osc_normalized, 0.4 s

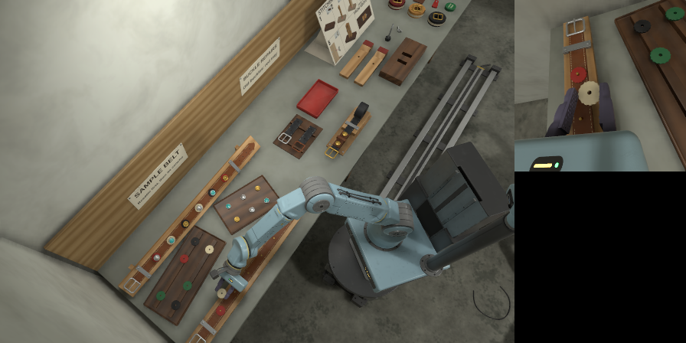R 777 42 69, 69 48 -54, 57 -82 1, 33. Base. Camera 639 283 1419, -9 -44 -89, -96 29 -5

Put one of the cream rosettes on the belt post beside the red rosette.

[-0.136, 0.096, -0.091, -0.003, -0.002, 0.067, 0.17, 0.000, 0.000, 0.000]
